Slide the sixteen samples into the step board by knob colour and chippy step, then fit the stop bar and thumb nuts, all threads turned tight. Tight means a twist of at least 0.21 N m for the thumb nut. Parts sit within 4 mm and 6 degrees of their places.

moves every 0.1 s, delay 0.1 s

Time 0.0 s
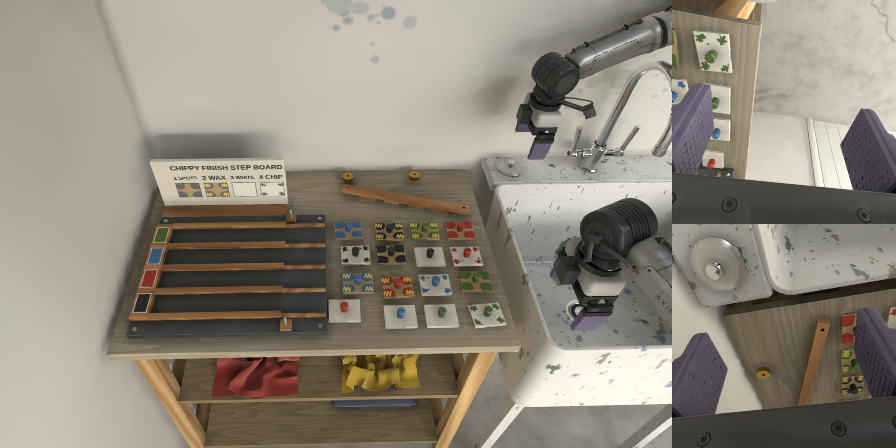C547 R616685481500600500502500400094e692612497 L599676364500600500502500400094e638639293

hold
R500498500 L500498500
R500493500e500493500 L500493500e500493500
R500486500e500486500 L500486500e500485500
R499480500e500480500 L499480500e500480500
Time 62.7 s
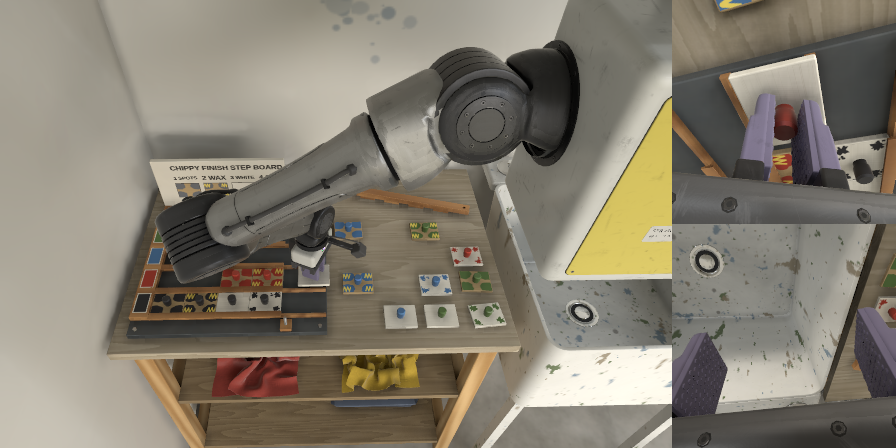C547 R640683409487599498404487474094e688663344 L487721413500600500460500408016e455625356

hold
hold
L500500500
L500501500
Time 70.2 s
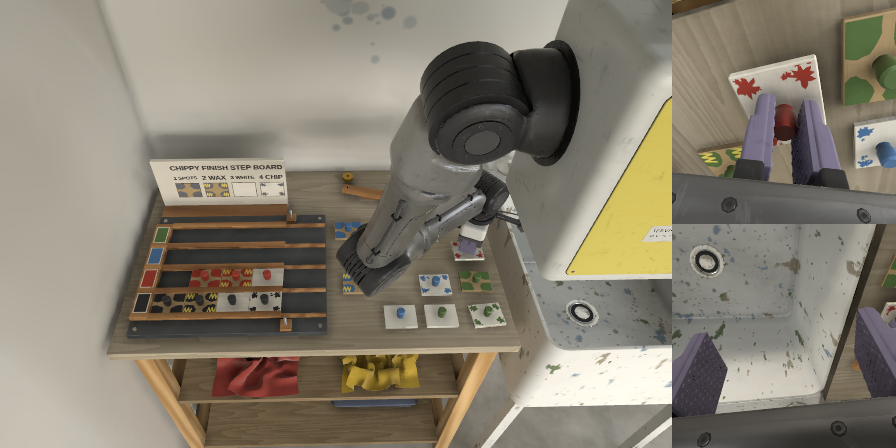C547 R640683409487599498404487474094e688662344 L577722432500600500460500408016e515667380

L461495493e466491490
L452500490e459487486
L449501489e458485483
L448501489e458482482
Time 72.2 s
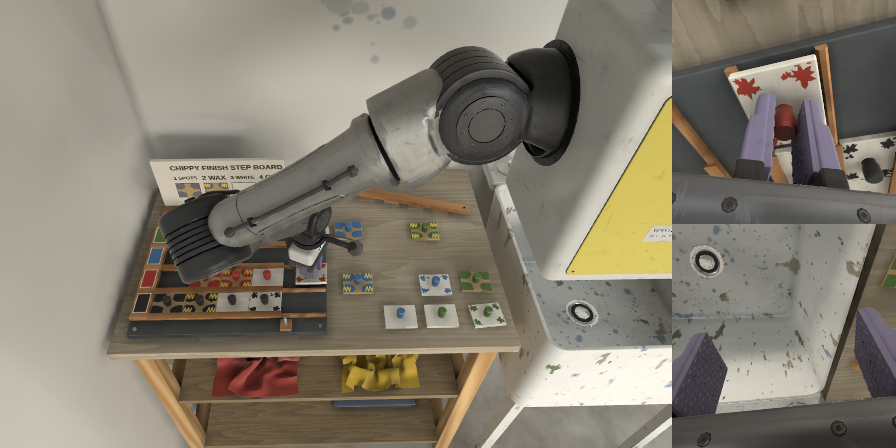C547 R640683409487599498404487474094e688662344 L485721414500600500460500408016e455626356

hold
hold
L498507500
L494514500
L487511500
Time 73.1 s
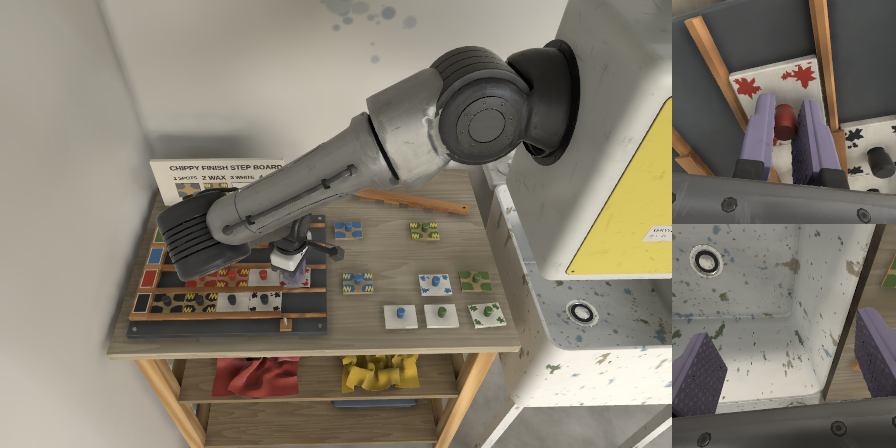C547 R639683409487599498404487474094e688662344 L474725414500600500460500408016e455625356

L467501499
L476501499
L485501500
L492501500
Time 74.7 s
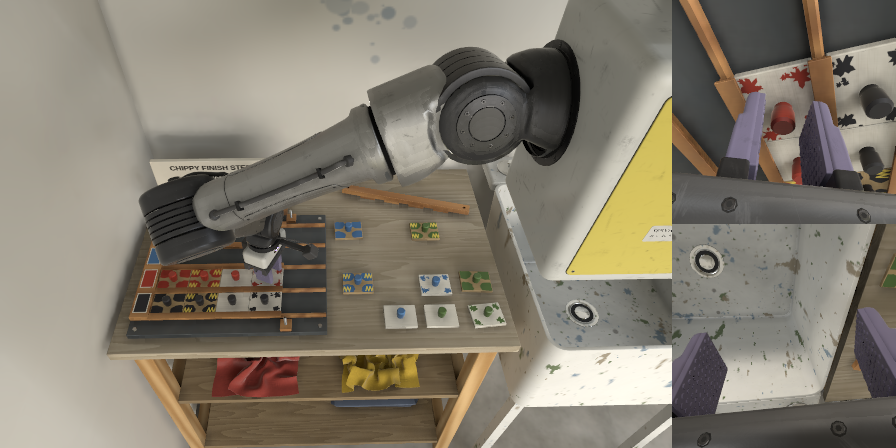C547 R639683409487599498404487474094e688662344 L463721413500600500460500408028e451618357

L542492512
L544495521500499500500e511522509
L541498530
L536501537
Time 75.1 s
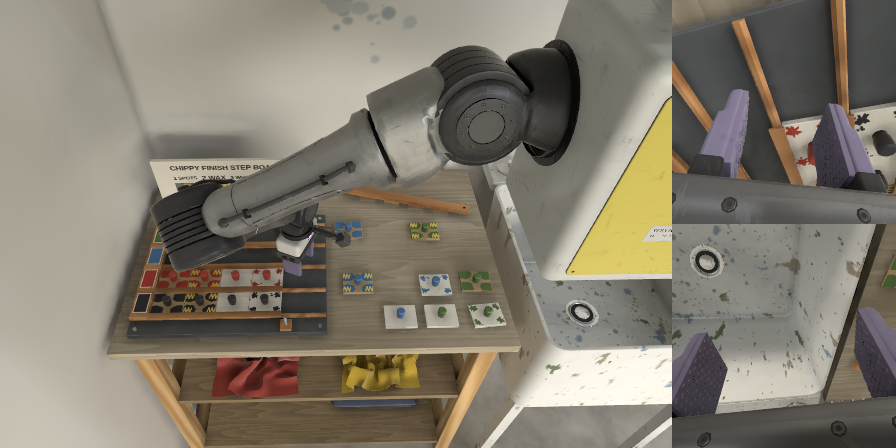C547 R640683409487599498404487474094e688662344 L481718419500600500461500408053e453622358

L533503539
L533502540500499500500
L532502540
L531503539
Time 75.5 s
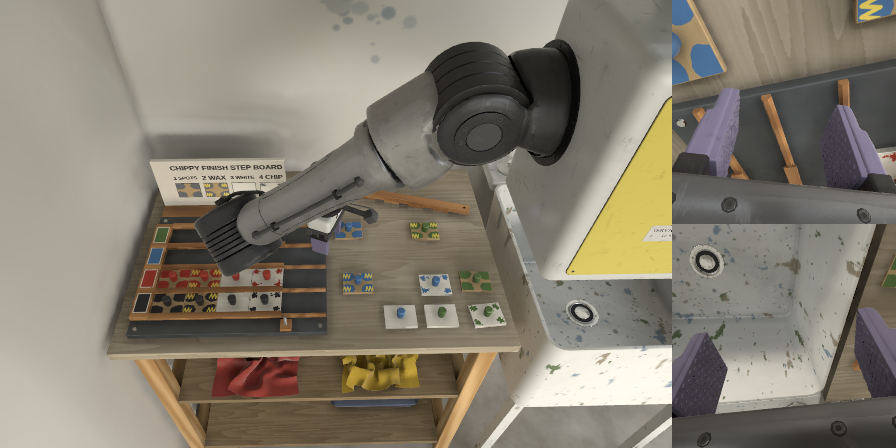C547 R640683409487599498404487474094e688662344 L496719437500600500462500408060e463637368

L528502534
L523502528
L515501519500499500500
L509501511
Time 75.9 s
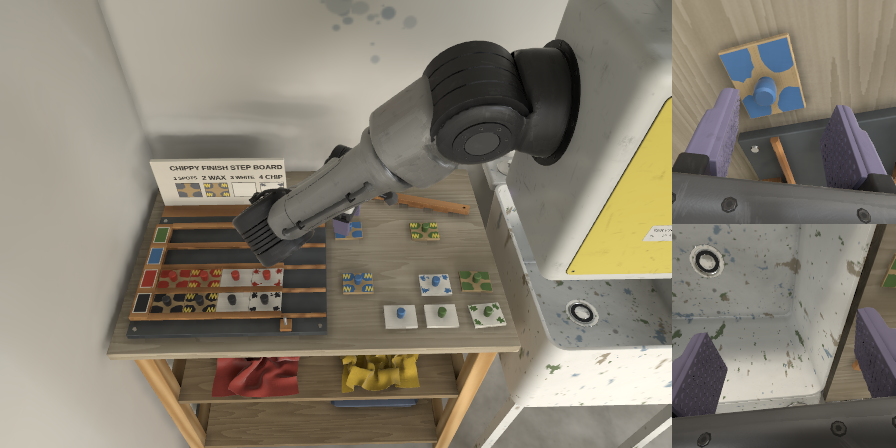C547 R640683409487599498404487474094e688662344 L507720451500600500462500408060e474646380

L504501504
L501500501
hold
hold
L498510501500500500472
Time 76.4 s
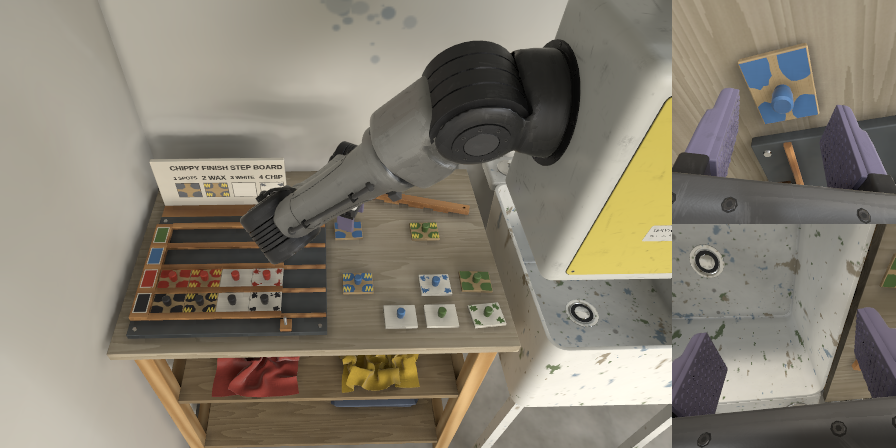C547 R640683409487599498404487474094e688662344 L509720452500600500462500407060e477648382

L496520502
L497521502
L498516501
L499508500
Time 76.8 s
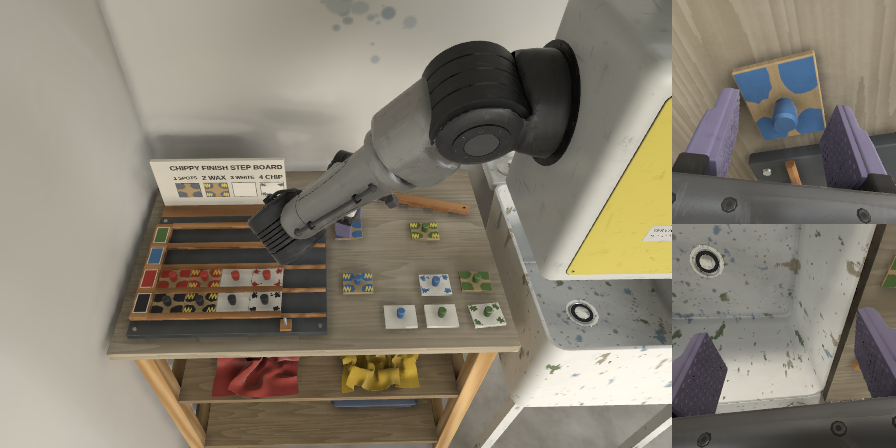C547 R640683409487599498404487474094e688662344 L508727453500600500462500407060e480649383

hold
L500500500
L500500500500500500460
L500500500500500500460
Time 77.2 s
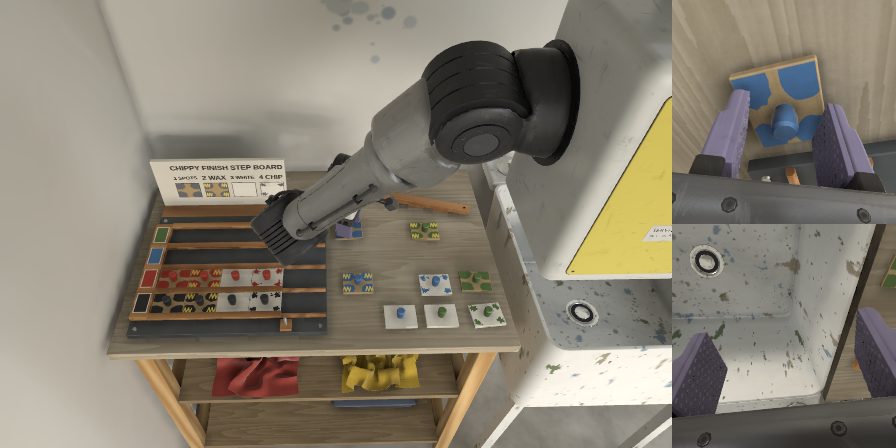C547 R640683409487599498404487474094e688662344 L508729453500600500462500407043e480650383

L500500500500500500461
hold
L500500500
hold
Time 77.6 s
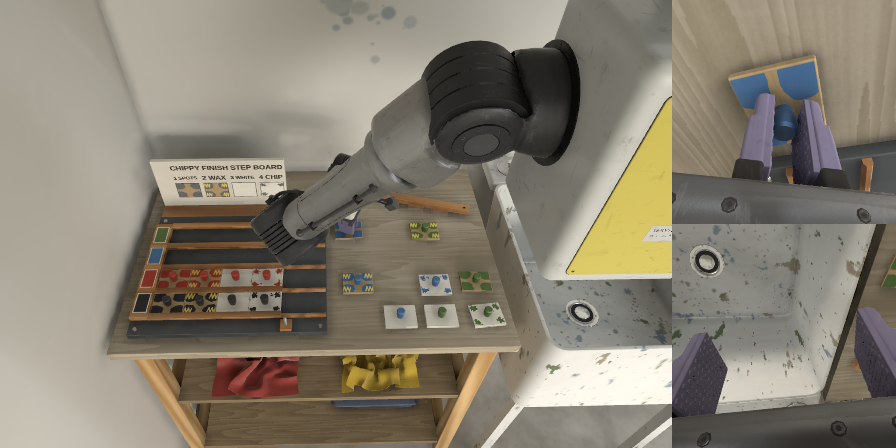C547 R640683409487599498404487474094e688662344 L508729453500600500462500407016e481650383

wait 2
L500490500
L500479499e488491499
L498474498
L494475496
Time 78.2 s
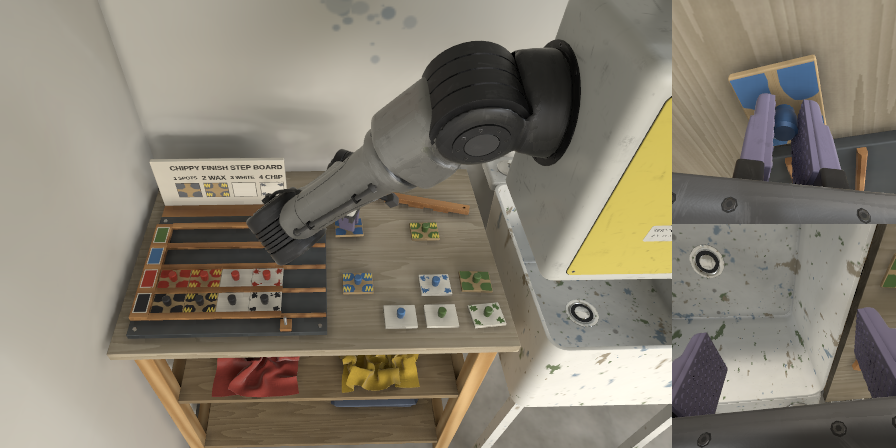C547 R640683409487599498404487474094e688662344 L508724453500600500462500407016e478648383

L487485487500501499500
L479496478
L470502469500502500500
L465504465500502500500
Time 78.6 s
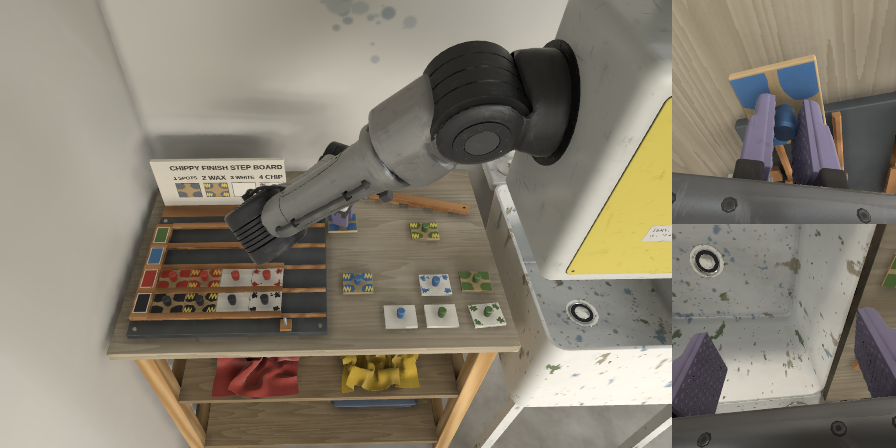C547 R640683409487599498404487474094e688662344 L502718448500600500462500408016e471643378

L467506466
L472507472
L481507481
L489505488
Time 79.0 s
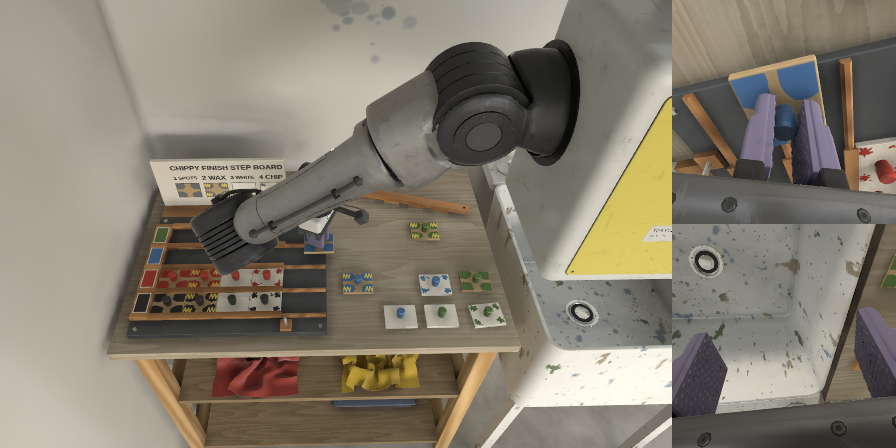C547 R639683409487599498404486474094e688662344 L488720433500600500460500408016e462635367

L495502494
hold
L500500501
hold
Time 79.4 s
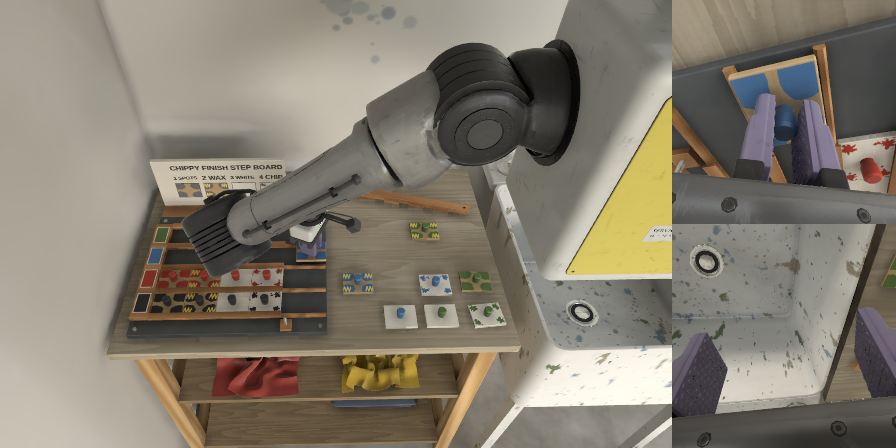C547 R640683409487599498404487474094e688662344 L485721430500600500460500408016e460633365

hold
hold
L498507500
L494514499
